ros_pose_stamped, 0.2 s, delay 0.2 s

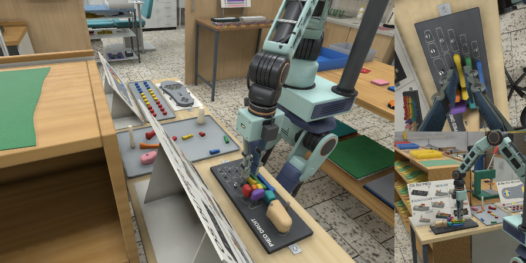R 416 289 932, 0 0 -100, -100 -4 0, 16. Base. Camera 764 697 1389, -34 -76 -55, -92 39 3
pose: {position: {x: 0.4164, y: 0.2893, z: 0.9317}, orientation: {x: 0.720, y: -0.694, z: -0.001, w: 0.001}}
gripper: {position: 0.0159}
base: {forward: 0.0000, left: 0.0000, turn_left: 0.000}

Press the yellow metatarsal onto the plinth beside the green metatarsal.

pose: {position: {x: 0.4161, y: 0.2769, z: 0.9316}, orientation: {x: 0.720, y: -0.694, z: -0.001, w: 0.002}}
base: {forward: 0.0001, left: 0.0001, turn_left: 0.000}
